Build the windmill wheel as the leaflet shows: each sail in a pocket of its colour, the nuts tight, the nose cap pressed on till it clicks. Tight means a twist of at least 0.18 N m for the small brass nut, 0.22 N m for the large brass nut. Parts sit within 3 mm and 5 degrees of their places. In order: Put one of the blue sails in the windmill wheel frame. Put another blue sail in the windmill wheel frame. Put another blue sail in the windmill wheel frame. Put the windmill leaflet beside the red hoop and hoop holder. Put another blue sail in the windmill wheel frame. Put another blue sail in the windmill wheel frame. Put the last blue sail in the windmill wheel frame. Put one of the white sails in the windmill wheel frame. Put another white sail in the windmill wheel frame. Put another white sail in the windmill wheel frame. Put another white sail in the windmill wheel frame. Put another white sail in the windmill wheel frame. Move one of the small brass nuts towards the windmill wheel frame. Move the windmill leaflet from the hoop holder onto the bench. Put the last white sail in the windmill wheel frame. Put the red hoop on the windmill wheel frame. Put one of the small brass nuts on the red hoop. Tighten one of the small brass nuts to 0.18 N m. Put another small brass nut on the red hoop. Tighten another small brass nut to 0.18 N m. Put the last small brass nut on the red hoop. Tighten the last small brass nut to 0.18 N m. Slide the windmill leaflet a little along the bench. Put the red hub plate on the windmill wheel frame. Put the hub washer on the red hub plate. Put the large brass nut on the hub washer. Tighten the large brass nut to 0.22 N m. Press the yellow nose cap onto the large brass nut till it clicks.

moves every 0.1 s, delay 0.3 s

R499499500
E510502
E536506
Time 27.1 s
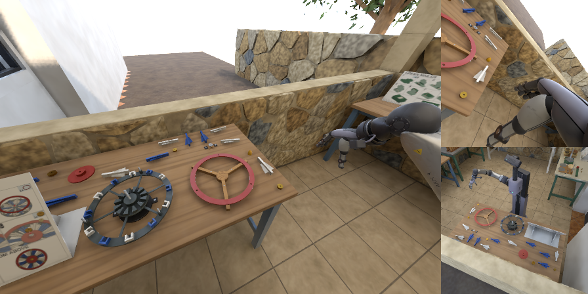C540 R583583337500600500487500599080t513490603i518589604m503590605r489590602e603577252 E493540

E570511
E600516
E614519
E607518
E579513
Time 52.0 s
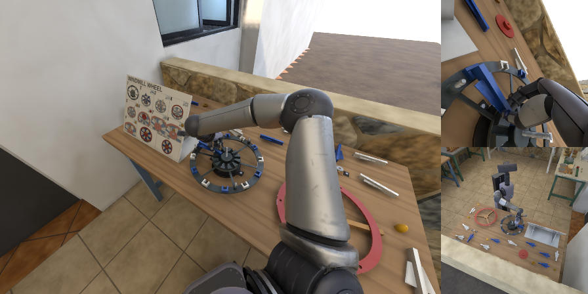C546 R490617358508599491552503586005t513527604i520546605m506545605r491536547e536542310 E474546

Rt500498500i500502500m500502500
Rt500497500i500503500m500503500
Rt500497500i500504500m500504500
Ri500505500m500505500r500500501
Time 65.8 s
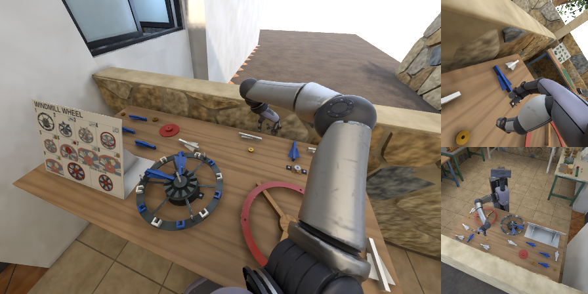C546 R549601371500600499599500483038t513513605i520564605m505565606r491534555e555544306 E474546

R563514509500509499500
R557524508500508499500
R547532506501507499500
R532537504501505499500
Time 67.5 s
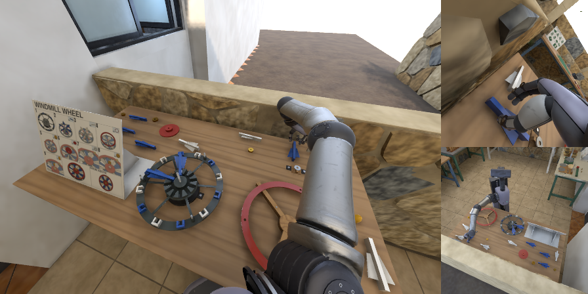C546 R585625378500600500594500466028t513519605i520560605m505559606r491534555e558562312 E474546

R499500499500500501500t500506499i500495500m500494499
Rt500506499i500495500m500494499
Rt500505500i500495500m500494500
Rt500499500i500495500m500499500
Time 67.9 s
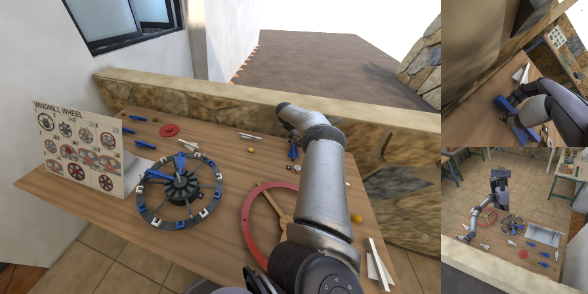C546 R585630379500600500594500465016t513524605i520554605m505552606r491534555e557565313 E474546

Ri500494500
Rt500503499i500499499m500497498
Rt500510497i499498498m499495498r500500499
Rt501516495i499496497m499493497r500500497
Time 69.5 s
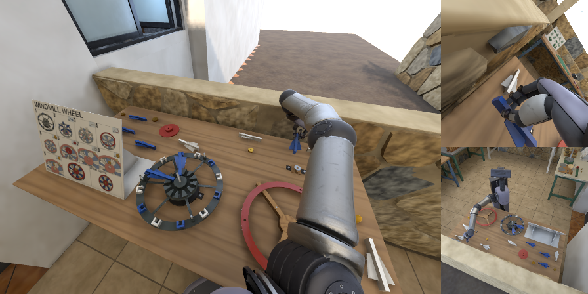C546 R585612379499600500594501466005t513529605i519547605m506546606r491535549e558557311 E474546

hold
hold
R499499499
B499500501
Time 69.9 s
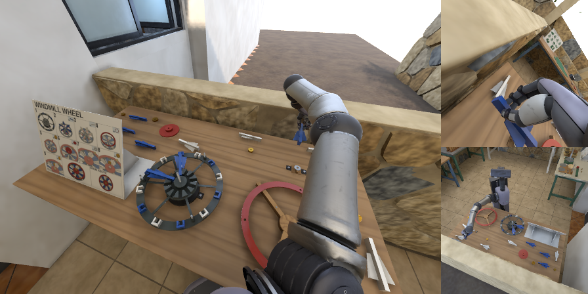C546 R586603379499600500594501466005t513529605i520547605m506546606r491536547e557555310 E474546

B494502508
B484506520
B473509536
B462512550
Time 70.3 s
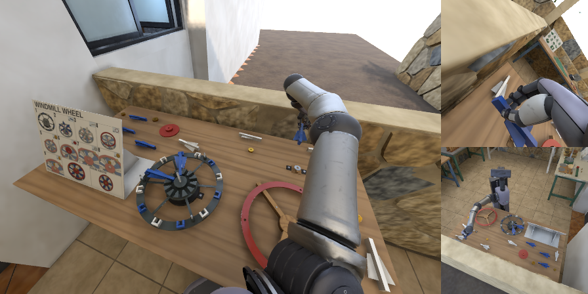C546 R585603379499600500594501466005t513529605i520547605m506546606r491536547e557555310 E474546

B453514561
B446516569
Rm499491495 B442517575
B441517577
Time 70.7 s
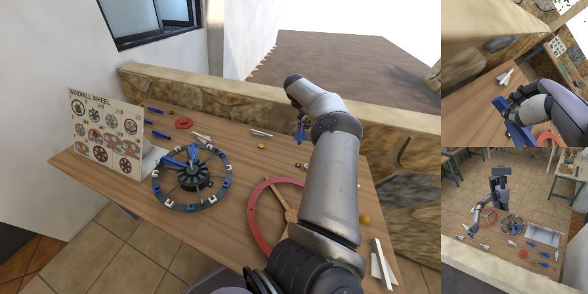C546 R586603378499600500594500466005t513529605i520547605m506546606r491536547e557554310 E474546

B443517575
B447516569
B453514561
B462511550
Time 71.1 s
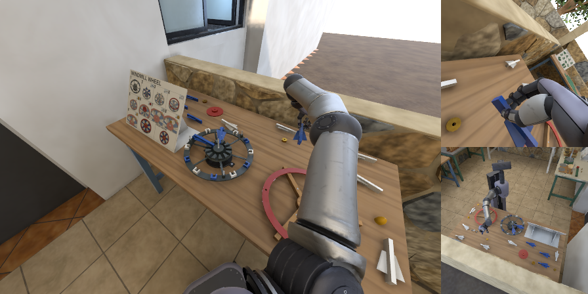C546 R586603379500600500594500466005t513529605i520547605m506546605r491536547e560555312 E474546

B473508536
B485505520
hold
hold
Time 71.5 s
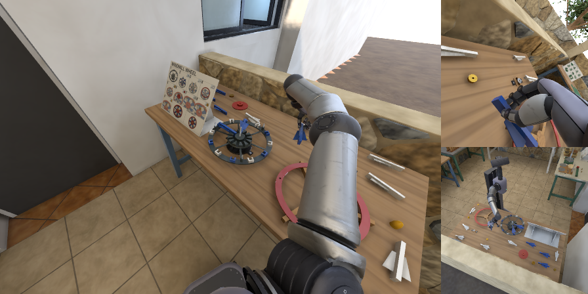C546 R586602379499600500594501466005t513529605i520547605m506546605r491536547e557555312 E474546

hold
hold
hold
hold
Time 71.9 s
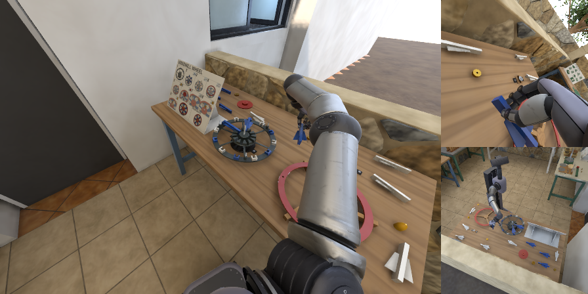C546 R586603379499600500594500466005t513529605i520547605m506546605r491536547e557555310 E474546

Ri499495499m498490495
hold
hold
R485499494500494500500
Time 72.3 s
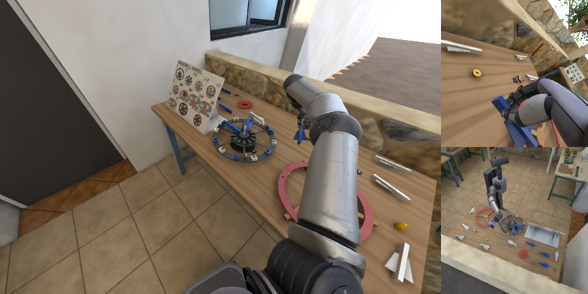C546 R585603379499600500594501466005t513529605i520547605m506546605r491536547e557555311 E474546

R469499489500488500500
R455498485500482500500
R448498483500479501500
R446498484500478501500e513484483
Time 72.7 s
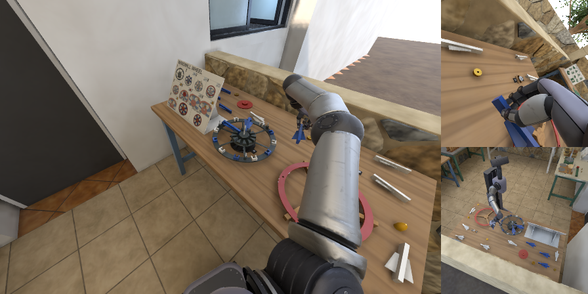C546 R582603377500600500596500471005t513529605i520548606m505546605r491536547e559552308 E474546

R447499486500477501500
R450499489500477501500
R452499492500476501500
R455499494500476501500
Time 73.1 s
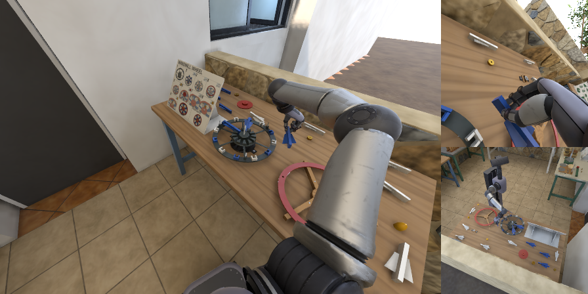C546 R567603373499600500600501491005t513529605i520548606m505546605r491536547e563546303 E474546

R458499497500476501500
R462499499500477500500
R465499502500477500500e497498501
R468499505500477501500
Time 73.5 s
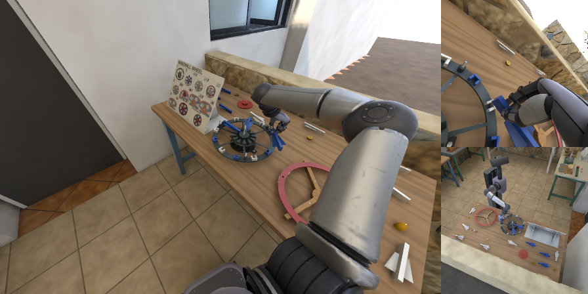C546 R550603371499600500598501522005t513529605i520548606m505546605r491536547e563542300 E474546

R471500508500476501500
R475502510500477501500
R478507510500478500500t499514495i499494497
R483516509500483500500
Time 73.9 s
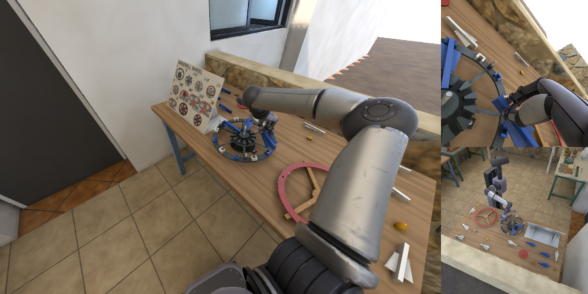C546 R539603372498600499588502547005t513529605i520548606m505546605r491536547e562541301 E474546

R488523506500488500500
R493520504500493500500
R497511501
hold
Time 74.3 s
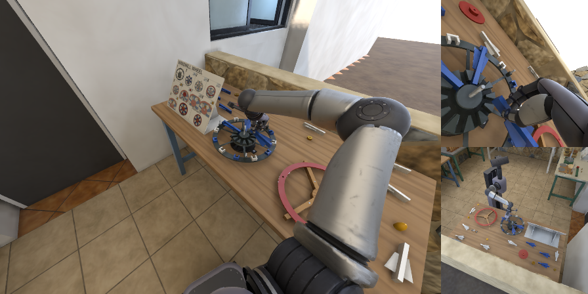C546 R534606375499600499577502563005t513529605i520547605m505546605r491536547e561541302 E474546

hold
hold
hold
hold
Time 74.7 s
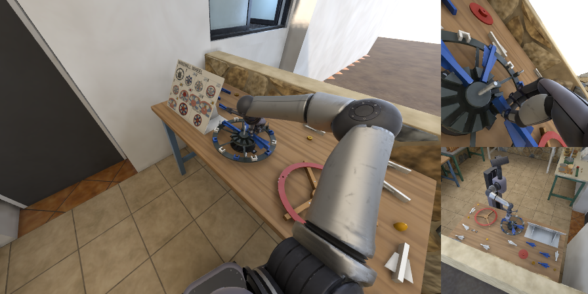C546 R532610376499600498574502567005t513529605i520547605m505546605r491536547e560543303 E474546

R499501499499498499500
R499503499499496498500
R499505500499494497500e501504502
R499505500499493497500e502505502
R499506499499495498500
R499508499
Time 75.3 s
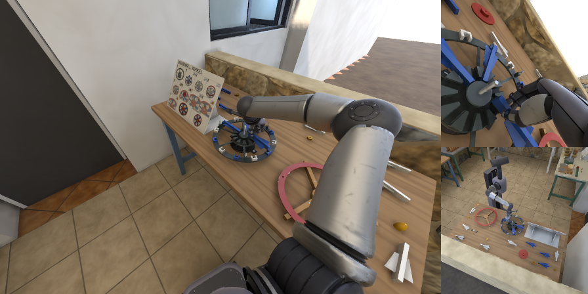C546 R532611376500600498572501569005t513529605i520547605m505546605r491536547e560543303 E474546

R499509499
R499509499
R499508499
R499508499
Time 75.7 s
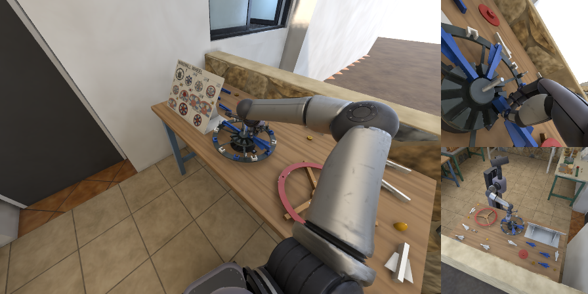C546 R532614376502600497569501572005t513529605i520547605m505546605r491536547e560544304 E474546

hold
hold
hold
hold
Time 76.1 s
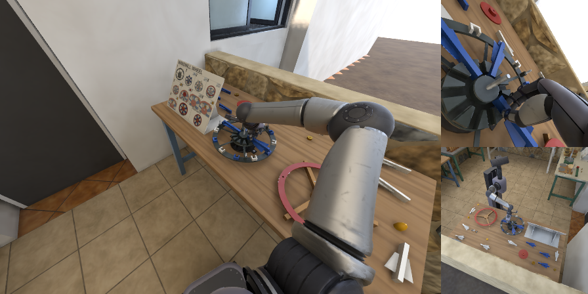C546 R532616376502600497569501572005t513529605i520547605m505546605r491536547e560545304 E474546

R500500499t499511497i500496499m499493496
Rt500504499i500499500m500497499
Rt500499500i500501500m500501500
R499500499t500498500i499502500m500502500
Rt500497500i500503500m500503500
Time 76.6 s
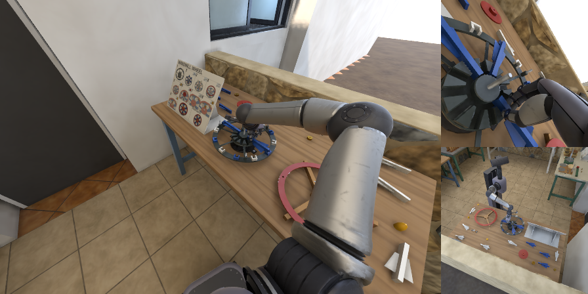C546 R532617376502600497569501572006t513528605i520548605m505546605r491536547e560545305 E474546

R499498499t500496500i500505500m500504500
R499488499t500490500i500512500m500514500r500499504
R500477499
R500464499t500494499r500499505
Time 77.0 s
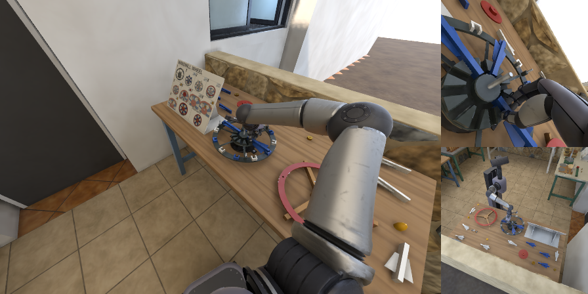C546 R532617376502600497569501572012t513525605i520551605m505549606r491536547e560545305 E474546

R500455499r500499504e504489490
R499446499r500499504e503487489
R499440499e501486489
R499436499e497483489
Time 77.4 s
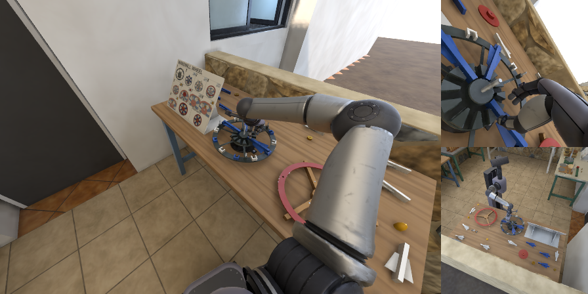C546 R532608376502600497569501572032t513517604i519561605m505562606r491534552e560542302 E474546

R499434499e494483490
R499433499e491483491
R499433499e488483492
R499434499e485483494
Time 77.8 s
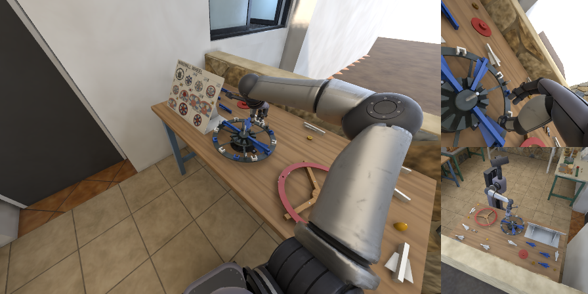C546 R532591376502600497569501572032t513517604i519561605m505562606r491534555e561539299 E474546

R499435499e482484495
R499439499e481486497
R499447499
R499464499
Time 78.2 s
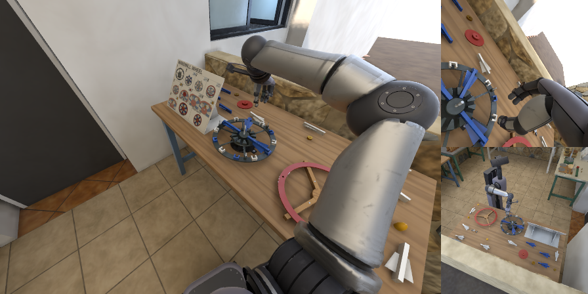C546 R532566376502600497569501572032t513517604i519561605m505562606r491534555e556532296 E474546

R499481499
hold
hold
hold
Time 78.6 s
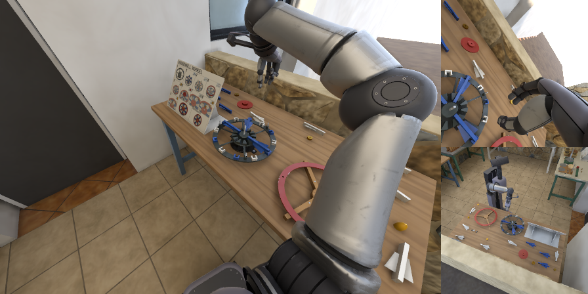C546 R533553376502600497569501572032t513517604i519561605m505562606r491534555e551528296 E474546

hold
B505500500
B513501500
B523503500
B532504500
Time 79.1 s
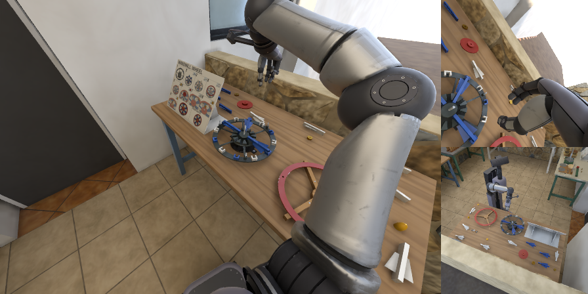C546 R532552376502600497569501572032t513517604i519561605m505562606r491534555e550528296 E474546

B540505501
B548506501
B555507500
B562507500
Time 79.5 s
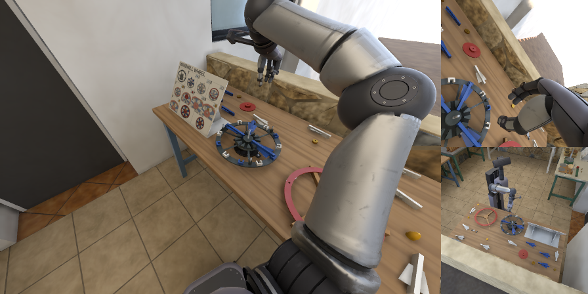C546 R532552376502600497569501572032t513517604i519561605m505562606r491534555e550528296 E474546

B566507501
B570508501
B572509501
B573509501
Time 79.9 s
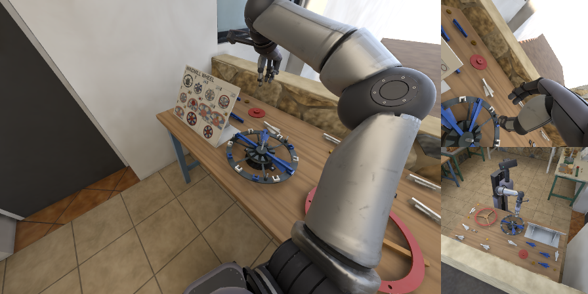C546 R532552376502600497569501572032t513517604i519561605m505562606r491534555e550528296 E474546

B572508501
B571508500
B568508500
B564508501
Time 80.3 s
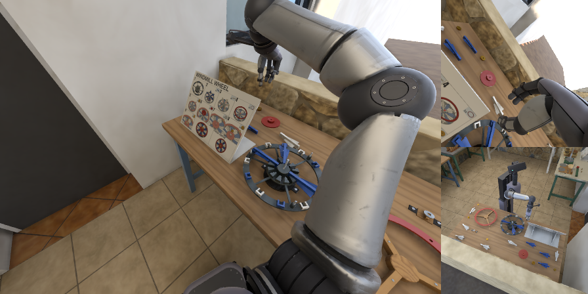C546 R532552376502600497569501572032t513517604i519561605m505562606r491534555e551528296 E474546

B559507501
B553506500
B546505500
B537504501
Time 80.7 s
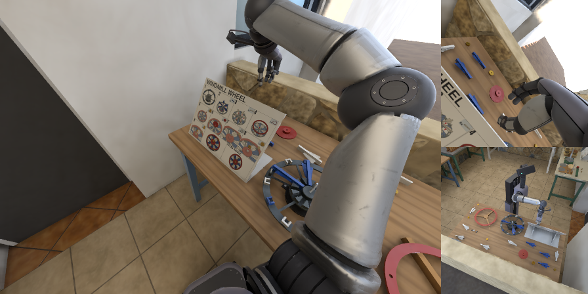C546 R532552376502600497569501572032t513517604i519561605m505562606r491534555e551528295 E474546

B528503501
B519502500
B510502500
hold
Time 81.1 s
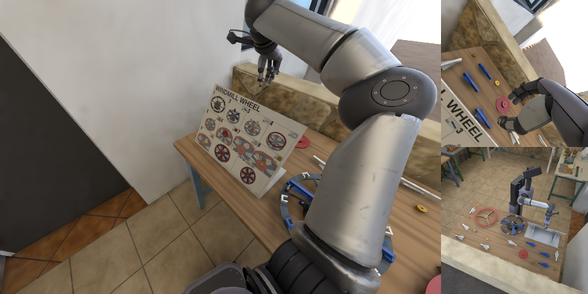C546 R533552376502600496569501572032t513517604i519561605m505562606r491534555e551528295 E474546

hold
hold
hold
hold
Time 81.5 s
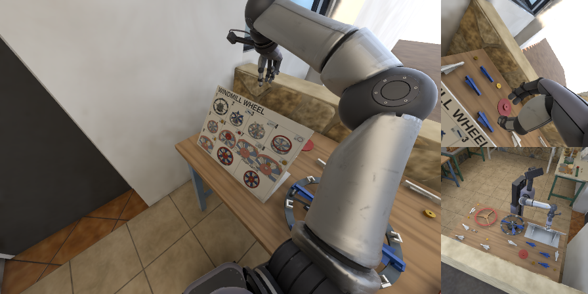C546 R533552376502600497569501572032t513517604i519561605m505562606r491534555e551528296 E474546

hold
hold
R495499496497502504500
R490500494494503509500
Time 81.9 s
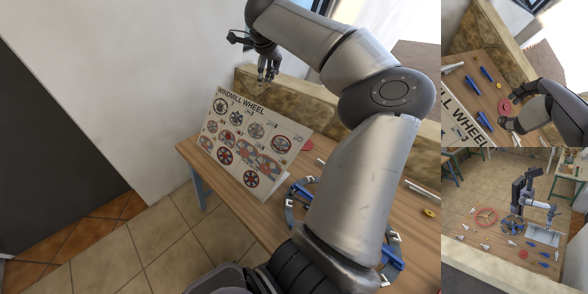C546 R532552376502600497569501572032t513517604i519561605m505562606r491534555e550528296 E474546

R486503491491505513500
R485507490490505514500
R487516491491505513500
R490523493493504510500
R494520495495502506500
